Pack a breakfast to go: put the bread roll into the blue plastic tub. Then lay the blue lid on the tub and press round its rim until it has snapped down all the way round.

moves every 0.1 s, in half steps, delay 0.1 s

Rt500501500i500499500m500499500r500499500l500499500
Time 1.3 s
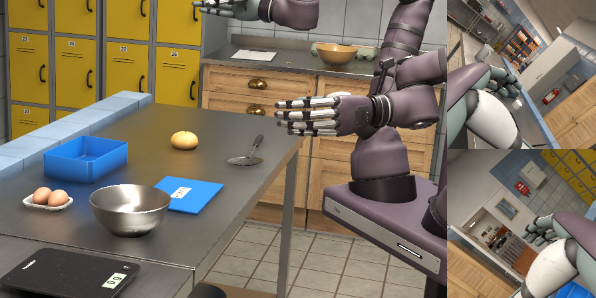C516 R487541710403503475475491596114t515476637i521609641m504609641r487610636l472611618e626533739 L535579598407511535536509593114t515524637i521391641m504391641r487390636l472389618e672538576

R486520510499504494500t500511502i500488500m500488500r500488500l501490503
R462554527498510486500
R439586542497518479500t500517502i500489500m500488500r500488500l500485501
R426604550495522475500t500514500i500488500m500488500r500488500l500488500
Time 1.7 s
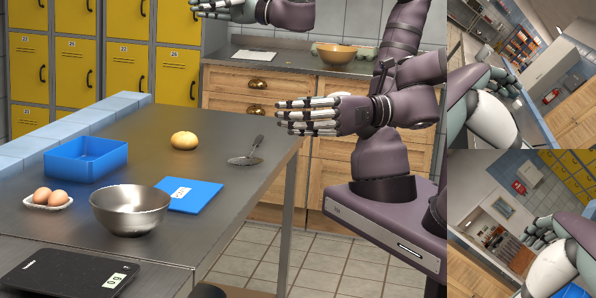C516 R484546712403506478477492597098t515486639i521598641m504599641r488599636l473601621e624532739 L536579598407511535536509593114t515524637i521391641m504391641r487390636l472389618e671538576

R422610553496522473500t500512500i500488500m500488500r500488500l500490499
R421612555494522471500t500510500i500488500m500488500r500488500l500489500
R421612555496522471500t500511500i500488500m500488500r500488500l500488500 L502498500
R421612555496524471500t500511500i500488500m500488500r500488500l500488500
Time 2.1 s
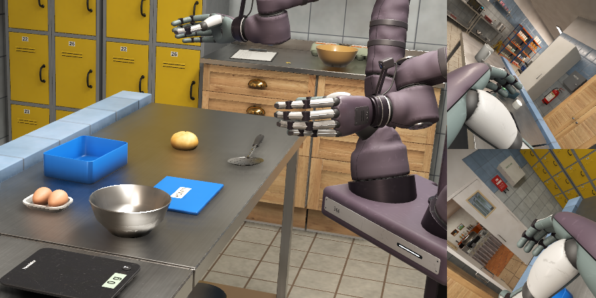C516 R472564721403520489488498599068t515501640i521584641m504584641r488585636l473586621e609527735 L535579598407511535536509593114t515524637i521391641m504391641r487390636l472389618e671538576

R422612553496524471500t500508500i500494500m500494500r500495500l500495500
R421612555496524471500i500495500m500495500r500495500l500496500
R421612555496522471500t500498500i500497499m500499499r500497500
R419612555494522471500t501512499i500489498m500494499
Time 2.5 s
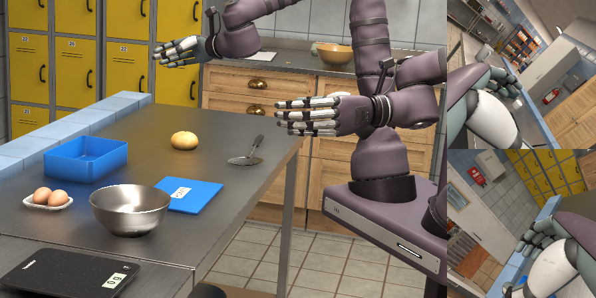C516 R459583730407536501501501600049t515511640i521574641m504575641r488575636l473577621e589526732 L535579598407511535536509593114t515524637i521391641m504391641r487390636l472389618e672538576

R419610555494522473500t500501500i500499500m500498500
R419612555496524473500t500510499i500495500m500496500
R419612555496524471500t499495500i500505501m500501501
R419612555496522471500
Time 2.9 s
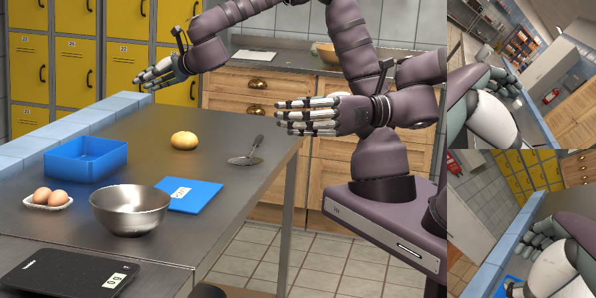C516 R446601740414550511514502599038t516517639i521569640m504571640r488573636l473576621e569531729 L535579598407511535536509593114t515524637i521391641m504391641r487390636l472389618e672538576

R419610555496522471500
R421610555496522473500i500501500m500501500
R421610557496522473500t500499500
R419612555494522473500
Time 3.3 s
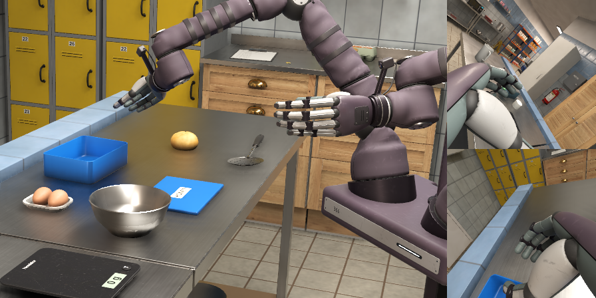C516 R434620749425563520526501596045t515512639i521573640m504572641r488573636l473576621e548541727 L535579598407511535536509593114t515524637i521391641m504391641r487390636l472389618e672538576

R437590545495518477500
R462556529
hold
hold
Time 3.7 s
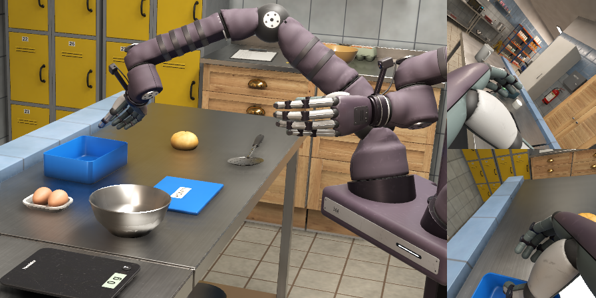C516 R424634756435572524535500594046t515512639i521573640m504573641r488573636l473576621e533556726 L535579598407511535536509593114t515524637i521391641m504391641r487390636l472389618e672538576

hold
R502498500
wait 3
R504494499
hold
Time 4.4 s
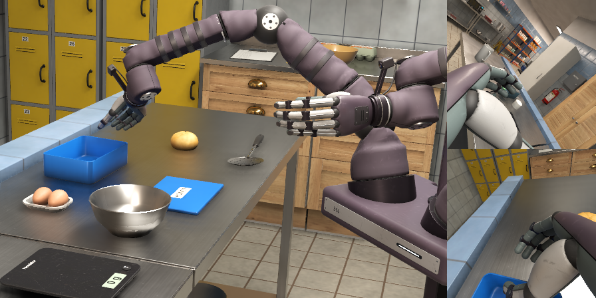C516 R424635756435572525535500594046t515512639i521573640m504573641r488573636l473576621e532557726 L535579598407511535536509593114t515524637i521391641m504391641r487390636l472389618e672538576

hold
hold
R502500500
R504520503
R506542503
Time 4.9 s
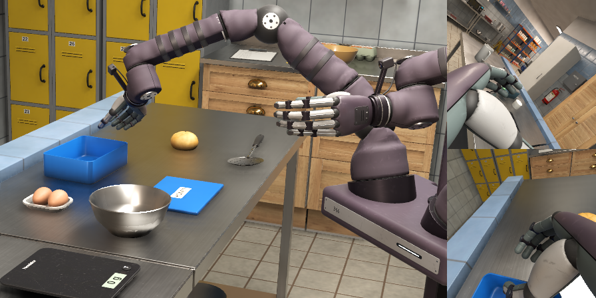C516 R424634756435572525535500594046t515512639i521573640m504573641r488573636l473576621e532557726 L535579598407511535536509593114t515524637i521391641m504391641r487390636l472389618e672538576

R506556503
R504558501
R504554501
R504548501
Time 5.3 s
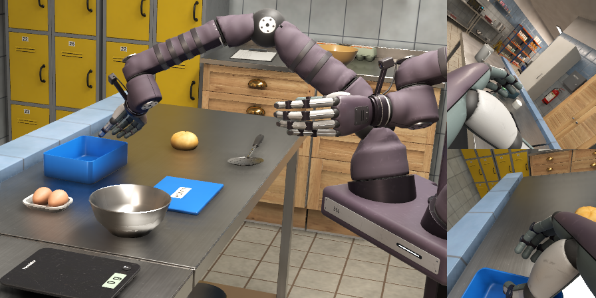C516 R424642757435572525535500594046t515512639i521573640m504573641r488573636l473576621e530560726 L535579598407511535536509593114t515524637i521391641m504391641r487390636l472389618e672538576

R504534501
R502518498
hold
R502500498
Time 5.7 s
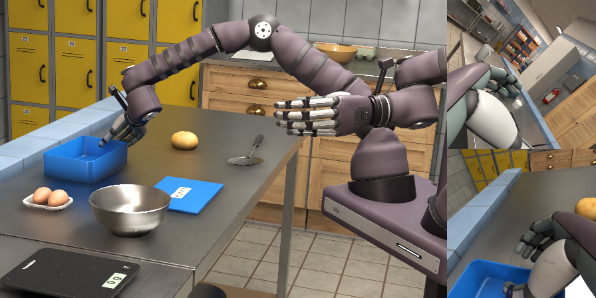C516 R425648757435572525535500594046t515512639i521573640m504573641r488573636l473576621e528562726 L535579598407511535536509593114t515524637i521391641m504391641r487390636l472389618e672538576

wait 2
Rt500505500i500495500m500495500r500495500l500495500
hold
Rm500495500r500495500l500495500
Rt500504500i500495500m500495500r500495500l500495500
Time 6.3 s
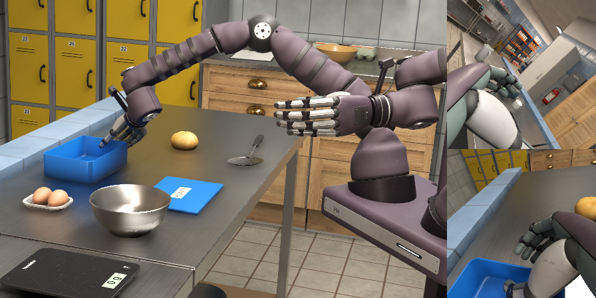C516 R425649757435572525535500594039t515515639i521569640m504569641r488570636l473572621e528563726 L535579598407511535536509593114t515524637i521391641m504391641r487390636l472389618e672538576

Rm500495500r500495500l500495500
Rt500504500i500495500m500495500r500495500l500495500
Rt500504500i500495500m500495500r500495500l500495500
Rt500504500i500495500m500495500r500495500l500495500
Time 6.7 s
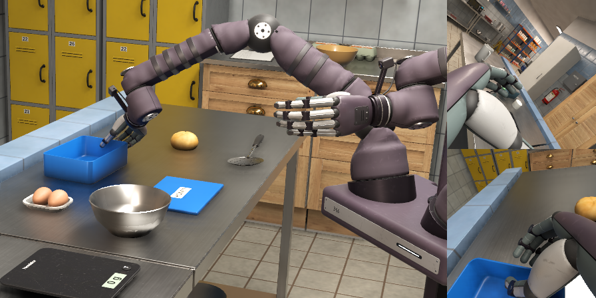C516 R425649757435572525535500594029t515519639i521564640m504563641r488564636l473566621e528563726 L535579598407511535536509593114t515524637i521391641m504391641r487390636l472389618e672538576

Rt500504500i500495500m500495500r500495500l500495500
Rt500504500i500495500m500495500r500495500l500495500
Rt500504500i500495500m500495500r500495500l500495500
Rt500504500i500495500m500495500r500495500l500495500
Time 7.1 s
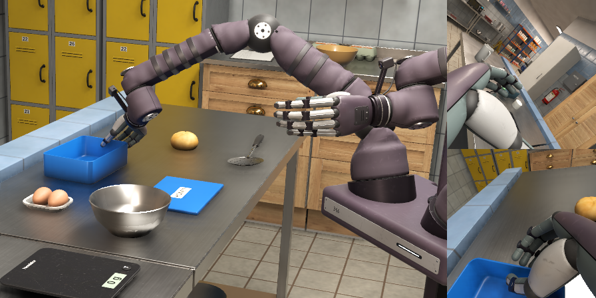C516 R425649757435572525535500594018t515524640i521557640m504557641r488557636l473560621e528563726 L535579598407511535536509593114t515524637i521391641m504391641r487390636l472389618e672538576

Rt500504500i500495500m500495500r500495500l500495500
Rt500505500i500495500m500495500r500495500l500495500
Rt500505500i500495500m500494500r500495500l500495500
Rt500505500i500495500m500495500r500495500l500495500
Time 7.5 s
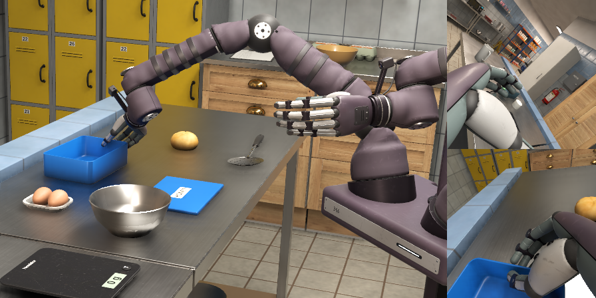C516 R425649757435572525535500594007t515529640i521551641m504551641r488551636l473553621e528563726 L535579598407511535536509593114t515524637i521391641m504391641r487390636l472389618e672538576

Rt500505500i500496500
Rt500502499i500499499m500499499r500494500l500495500
Rt500506498i500498498m500498498
Rt501510497i499497498m500497498r500498499
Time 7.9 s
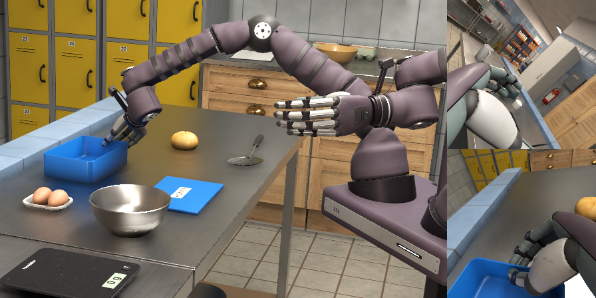C516 R425649757435572525535500594001t515531640i521547641m504547641r487547637l473548621e528562726 L535579598407511535536509593114t515524637i521391641m504391641r487390636l472389618e672538576

Rt501512497i499496499r501497498
Ri499496499l500499500
Rm500497499r501497499
hold
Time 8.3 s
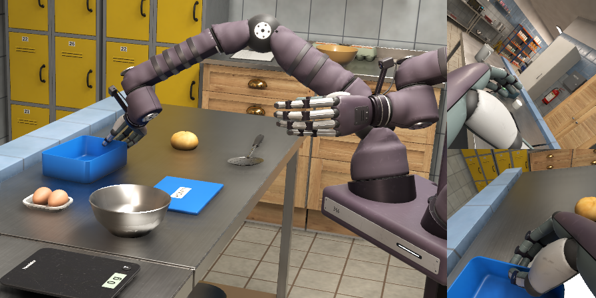C516 R425649757435572525535500594000t515532640i521546640m504546640r487545636l473545621e528562726 L535579598407511535536509593114t515524637i521391641m504391641r487390636l472389618e672538576

hold
hold
hold
hold
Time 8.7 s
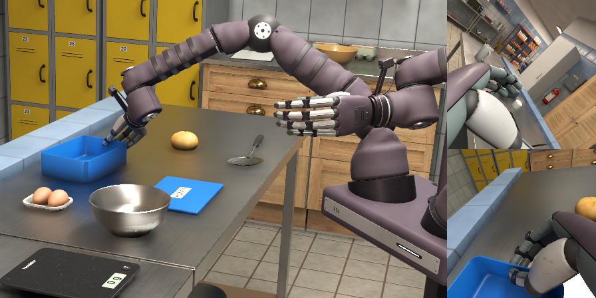C516 R425649757435572525535500594000t515532640i521546640m504546641r487545637l473545621e528562726 L535579598407511535536509593114t515524637i521391641m504391641r487390636l472389618e672538576

hold
hold
hold
hold
hold
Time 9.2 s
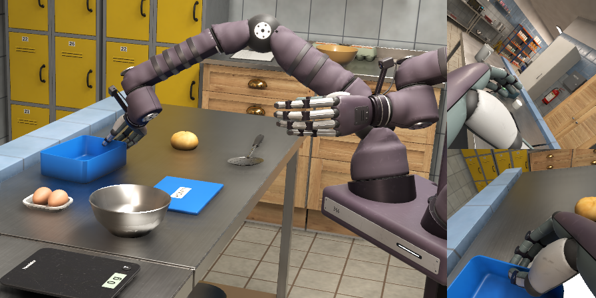C516 R425649757435572525535500594000t515532640i521546640m504546641r487545637l473545621e528562726 L535579598407511535536509593114t515524637i521391641m504391641r487390636l472389618e672538576

hold
R510498503
R525498512
R543498522
R562498533
